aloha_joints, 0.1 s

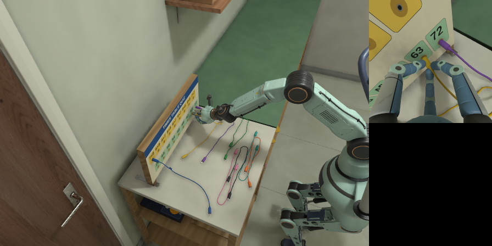R joints -6 38 87 -105 22 -90, 721 -10 88, 75 -27 -60, -66 -31 -68, 8, tips 0 -19 147, 9 3 145, -7 2 144. Torso joints 193. Base. Camera 259 963 1198, 33 -59 -73, -90 -43 -6
[-0.103, 0.657, 1.524, -1.833, 0.375, -1.570, 0.06, 0.000, -0.019, 0.147, 0.009, 0.003, 0.145, -0.007, 0.002, 0.144, 0.193, 0.000, 0.000, 0.000]

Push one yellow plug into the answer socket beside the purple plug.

[-0.100, 0.676, 1.479, -1.779, 0.366, -1.632, 0.04, 0.000, -0.020, 0.147, -0.007, -0.003, 0.135, 0.006, -0.003, 0.136, 0.193, 0.000, 0.000, 0.000]
